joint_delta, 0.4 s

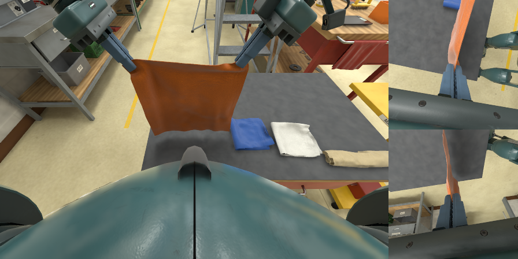R joints 140 42 -125 106 -37 63 131, 416 -106 1126, 0 47 -88, -100 -6 -3, 2. L joints 138 49 -124 107 -42 67 -46, 420 149 1115, 1 -45 -89, -100 -1 0, 2. Torso joints 381. Base. Head 0 54. Camera 102 0 1298, 58 0 -81, 0 -100 0

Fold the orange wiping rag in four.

R498511502511497498486498 L522470500496489531528498 B500500500
